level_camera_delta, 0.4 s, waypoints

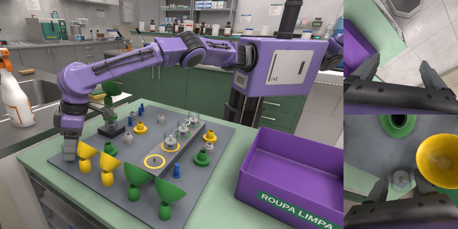R -282 336 436, -23 97 -8, 31 0 -95, 60. L 592 89 515, 0 100 0, 98 0 20, 94. Base. Camera 371, 2 44 90, 100 -4 0

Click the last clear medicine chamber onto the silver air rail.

R500500500500500500446 L501500500 B500500500
